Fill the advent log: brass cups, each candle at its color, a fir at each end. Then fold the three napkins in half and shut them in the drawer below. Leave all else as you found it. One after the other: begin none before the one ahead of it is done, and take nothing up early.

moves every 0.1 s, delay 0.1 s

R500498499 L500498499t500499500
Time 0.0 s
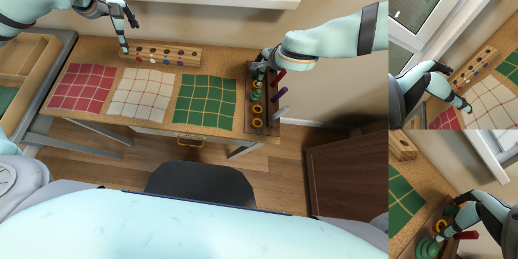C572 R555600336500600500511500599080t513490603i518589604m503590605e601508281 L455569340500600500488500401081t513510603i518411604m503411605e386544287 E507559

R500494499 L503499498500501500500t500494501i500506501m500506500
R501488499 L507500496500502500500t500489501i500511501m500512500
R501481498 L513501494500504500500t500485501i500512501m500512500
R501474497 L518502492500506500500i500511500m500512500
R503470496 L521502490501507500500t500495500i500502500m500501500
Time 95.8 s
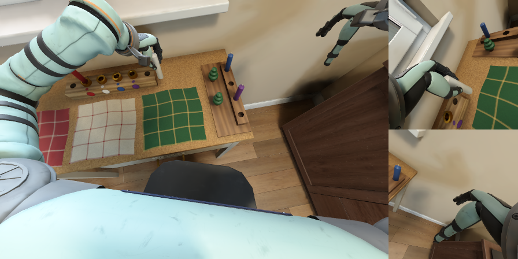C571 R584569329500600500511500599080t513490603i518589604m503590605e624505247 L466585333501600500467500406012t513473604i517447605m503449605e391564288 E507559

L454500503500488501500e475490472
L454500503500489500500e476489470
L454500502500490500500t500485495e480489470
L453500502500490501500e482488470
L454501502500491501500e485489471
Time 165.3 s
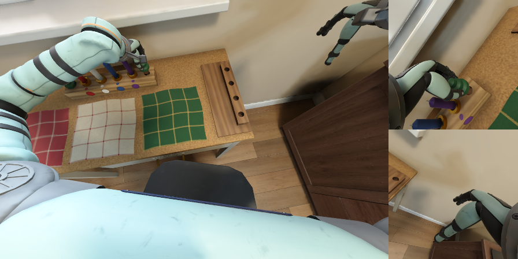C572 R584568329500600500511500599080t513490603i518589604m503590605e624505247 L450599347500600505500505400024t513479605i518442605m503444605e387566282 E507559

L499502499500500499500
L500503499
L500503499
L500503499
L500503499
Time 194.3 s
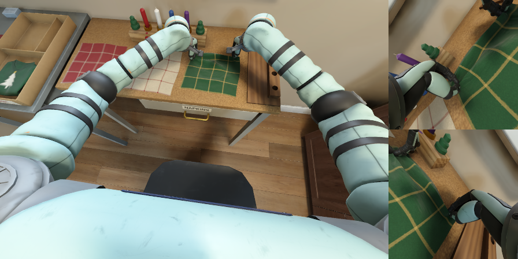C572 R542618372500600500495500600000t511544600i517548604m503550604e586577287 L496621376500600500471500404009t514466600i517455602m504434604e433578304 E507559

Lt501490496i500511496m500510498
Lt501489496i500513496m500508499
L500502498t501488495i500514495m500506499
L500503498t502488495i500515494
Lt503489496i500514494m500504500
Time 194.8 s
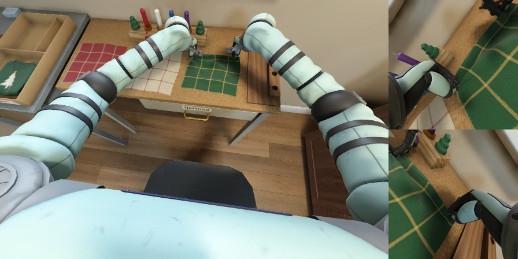C572 R542618372500600500495500600000t511544600i517548604m503550604e586577287 L496621376500600500471500404000t512461599i516457603m504447603e433578304 E507559

Lm500504500
Lt505488495i501515493
Lt504488495i499516493m500504499
Lt504488494
R500498499 L500502497t505487494i499516493m500504499
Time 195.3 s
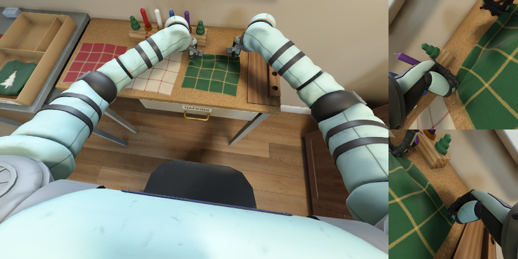C572 R542618372500600500495500600000t511544600i517548604m503550604e586577287 L496621376500600500472500404000t511460600i517459604m504450603e433578304 E507559

L500503497m500505499
Lt505486494i499516492
Li499517492m500505498
Lt505485493m500505498
Lt506485492i498517491
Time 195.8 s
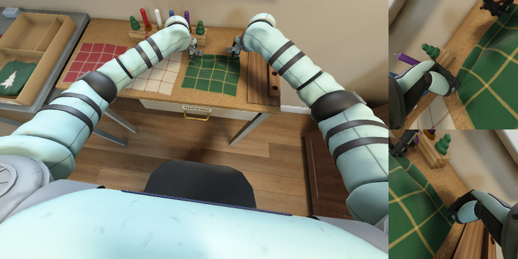C572 R542618372500600500495500600000t511544600i517548604m503550604e586577287 L496621376500600501472500404000t510460601i517461604m503451604e433578304 E507559

Lt506484493m501507498
Lm501507498
Lt506485493
L500503498t506484492
Lm501508497
hold
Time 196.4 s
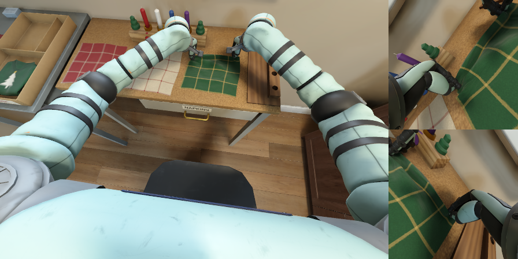C572 R542618372500600500495500600000t511544600i517548604m503550604e586577287 L496621376500600501471501404000t509458601i517467602m503450604e433578304 E507559

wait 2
L501501498
L501498498
L501495498
L500492498
L499490498499500499500
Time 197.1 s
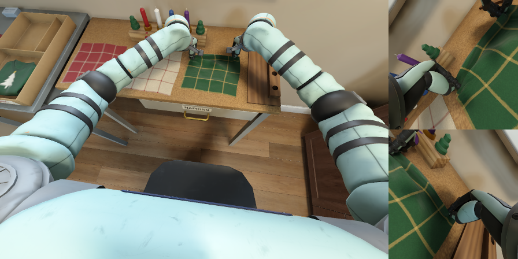C572 R542618372500600500495500600000t511544600i517548604m503550604e586577287 L496620375500600500471500404000t510458601i517467602m504450604e433578304 E507559

L500491498
L500493499
hold
L500497499
hold
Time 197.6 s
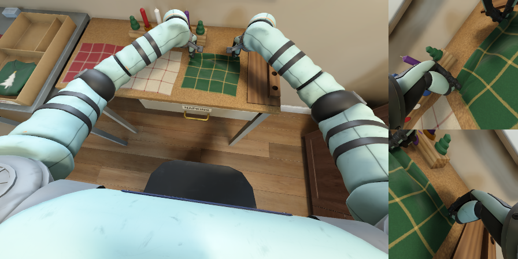C572 R542618372500600500495500600000t511544600i517548604m503550604e586577287 L496618375500600499471499404000t510458601i517467602m504450604e432576304 E507559

hold
hold
R500496498 L500496498
R500492497 L500493498
R499489496 L500490498501500500500
R499487495 L499487498
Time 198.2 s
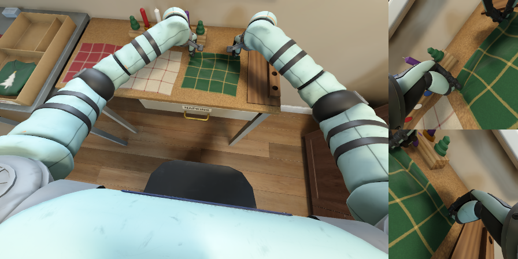C572 R542616371500600500495500600000t511544600i517548604m503550604e586576287 L496616375501600499471500404000t510458601i517467602m504450604e432576305 E507559

R499484494501500500500 L499485497
R499483493 L499484496501500500500
R499485491502499500500 L499485494502500500500
R499486489503499500500 L499485492503500500500
R498486488503500500500 L498486491504500499500
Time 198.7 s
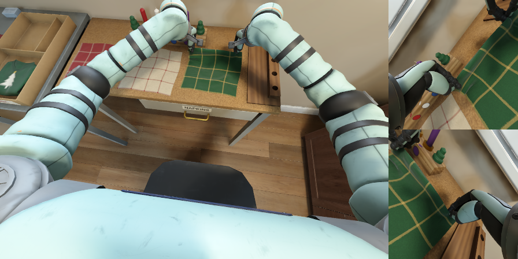C572 R541608368500600503494497600000t511544600i517548604m503550604e590575286 L495608373500600502471502404000t510458601i517467602m504450604e430574305 E507559

R498487487504500500500 L498487490504500499500
R498488486505500501500 L498488488504500498500
R498488486505500501500 L498488487505500498500
R498490488503500500500 L498490489504500499500
R499492490503500500500 L499492492503500499500
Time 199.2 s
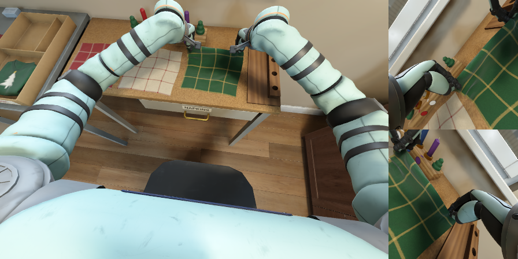C572 R540602361499599511494489599000t511544600i517548604m503550604e595577282 L495602368503599511472511405000t510458601i517467602m504450604e424575303 E507559

R499495493 L499494495
R499497496501500500500 L499496496501500500500
R500497498
R500498498
hold
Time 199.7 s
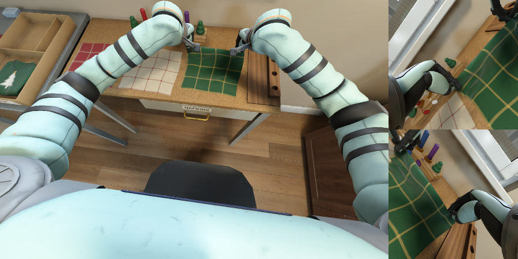C572 R540600359499599514494486599000t511544600i517548604m503550604e596577281 L494600366504599514472514405000t510458601i517467602m504450604e422576302 E507559

hold
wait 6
R499499496502500500500 L499499496502500500500
R499500492503500500500 L499500492503500499500
R498501488505500500500 L498501488504500498500
R497502485506500500500 L497502486506500498500
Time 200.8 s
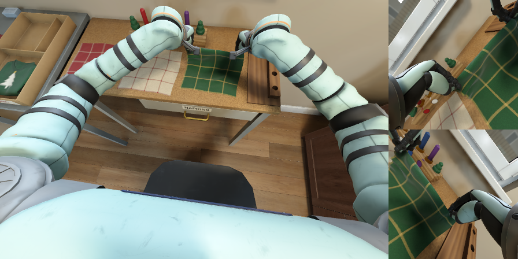C572 R540601357499598517494483598000t511544600i517548604m503550604e597578280 L494601364505599516472517406000t510458601i517467602m504450604e421577301 E507559

R497502483507500500500 L496503484507500498500
R497503481507500501500e507510487 L496503482507500498500
R496504481508500501500e507510487 L496504482508500498500
R496505482508500500500 L496505483508501498500
R497507482508500500500t505515492 L496507484507500498500e488509487
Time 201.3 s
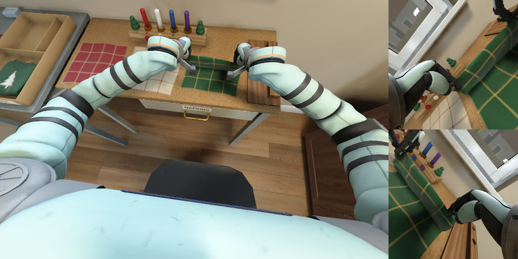C572 R538603348498595531494469595000t511544600i517548604m503550603e601584273 L492603356509595530473532409000t510458601i517467602m504450604e414583295 E507559

R497508483508500500500 L496509485507500497500
R497510484507500500500 L496510485508500498500
R497511485507501501500 L496510486508500498500
R497511486508500501500 L497511487507500498500
R497512487508500500500 L497513488507500498500
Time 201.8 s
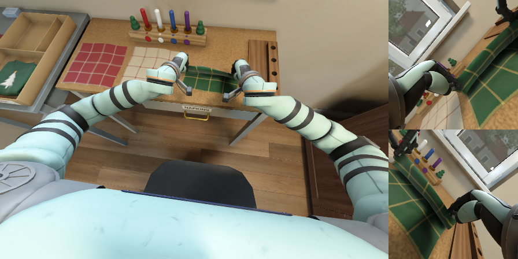C572 R536609340497589545495455589000t511544601i517548604m503550603e603592264 L490609349513589544474545415000t510458601i517467602m504450604e409590286 E507559

R498513487507500500500 L497513489507500498500
R498514488507500501500 L497513490506500498500
R499512491506500500500 L497511492505500498500
R499509494504500500500e501503494 L498509494504500499500
R499506495503500500500 L499506496503500499500
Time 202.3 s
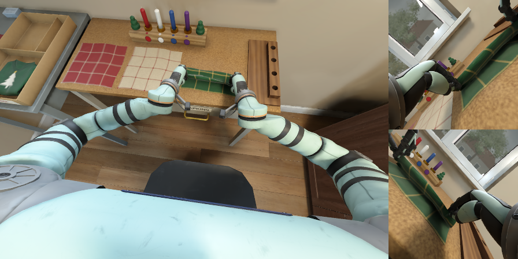C572 R535616335497583556495444583000t511544601i517548604m503550603e603598255 L489616344516583553476556420000t510458601i517467602m504450604e406596277 E507559

R500503497 L499503497
R500501498 L500501498501500500500
L500499499
hold
hold
R500498501 L500497501
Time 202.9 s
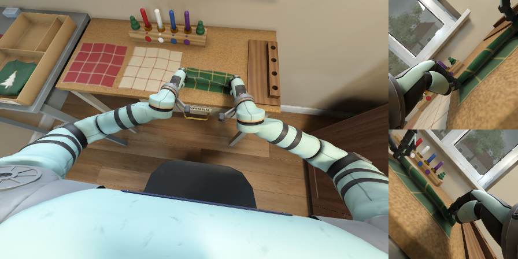C572 R535618334497582557495443582000t511544601i517548604m503550603e604599253 L489618343516582555476558422000t510458601i517467602m504450604e405597275 E507559

R500497502 L500496502
R501495503 L500496503
R501494505 L500495505
R501495506 L501495506
R501496506 L501496506e502495508
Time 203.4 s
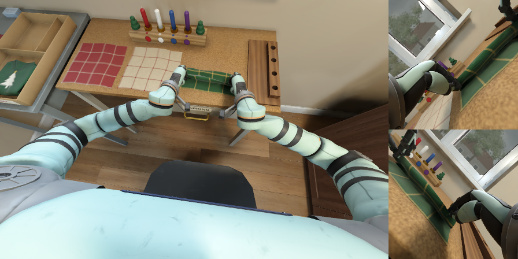C572 R535616336497582557495443582000t511544601i517548604m503550603e603598255 L489617346516582555476558422000t510458601i517467602m504450604e406597276 E507559

R501497506 L501497506
R501499506 L501499506
R501501505 L500500505
R501501504 L500500504
R501500503 L500500503
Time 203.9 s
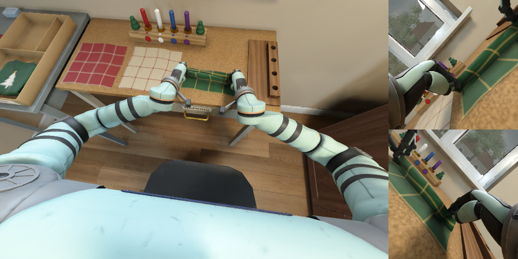C572 R536617340497582557495443582000t511544601i517548604m503550603e603597257 L489617349516582555476558422000t510458601i517467602m504450604e407595279 E507559

L500500501
R500499500
hold
hold
R501496500499500500500 L501496501499500500500
R501493502498500500500 L502493503497500501500
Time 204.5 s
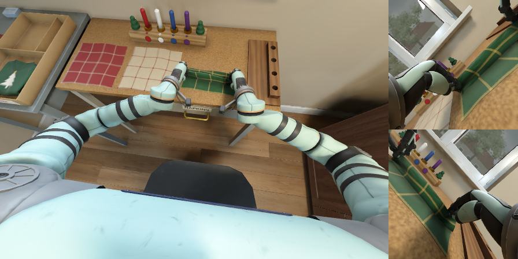C572 R536617341497582557495443582000t511544601i517548604m503550603e603597257 L489617350516582555476558422000t510458601i517467602m504450604e407595279 E507559

R502490505496500500500e502491511 L503490505496500501500
R503487507494500500500e503488514 L503487507495500502500
R503485508494500500500e501488514 L503485508494500502500
R504484509493500500500 L504484509493500502500
R504484510493500499500 L504484510493500502500
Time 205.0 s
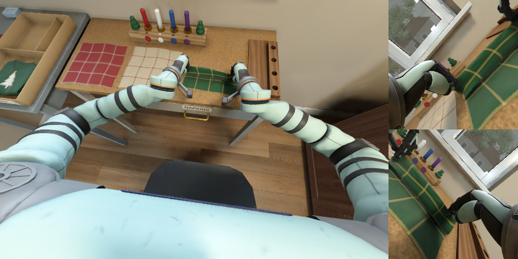C572 R537612344497587550495450586000t511544601i517548604m503550603e604592263 L491612353514587548475550417000t510458601i517467602m504450604e409591285 E507559

R503484510493500499500 L504484510493500502500
R502485511492500500500 L503485512493500502500
R502486513492500500500 L502486513493500502500
R502487514493500500500 L502487513493500502500e508483517
R502488514493500500500 L502488513493500502500
